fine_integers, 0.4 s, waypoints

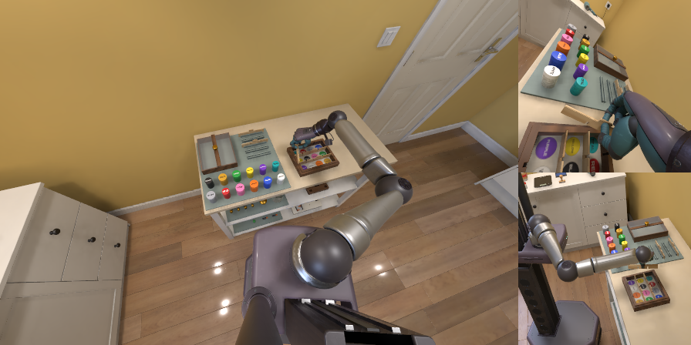R 595 -17 99, 1 10 -99, 8 99 10, 0, tips 16 38 106, 19 52 109, 6 45 63, -10 43 56, -22 42 51. Base. Camera 11 155 811, 51 2 -86, 4 -100 0
59517,-1687,9924,1196,31290,1639,0,1648,3794,10591,1893,5230,10857,630,4459,6291,-994,4321,5587,-2185,4174,5106,0,0,0

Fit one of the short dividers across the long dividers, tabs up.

59152,-6348,9149,-3600,31259,1692,59,2153,5963,9052,2448,3187,9145,627,4462,6352,-1005,4346,5562,-2148,4179,5119,-9,-10,0
